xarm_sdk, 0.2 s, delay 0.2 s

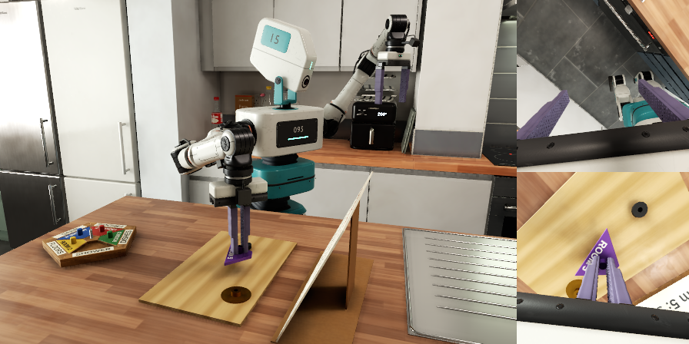R 518 -509 68, 0 0 -100, 24 97 0, 14. L 363 250 376, 0 0 -100, 0 -100 0, 128. Base. Camera 1263 -991 488, -78 57 -25, 59 81 0
right.set_servo_cartesian([518.0, -509.4, 68.1, 180.0, 0.2, 166.1])
right.set_gripper_position(91)
left.set_servo_cartesian([362.8, 250.4, 376.1, 180.0, 0.0, 0.1])
left.set_gripper_position(850)
base.move(0.0, 0.0, 0.0)

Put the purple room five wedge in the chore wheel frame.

right.set_servo_cartesian([450.7, -563.1, 85.4, 180.1, 0.0, 197.7])
right.set_gripper_position(0)
left.set_servo_cartesian([362.6, 250.1, 376.2, 180.0, 0.0, 0.1])
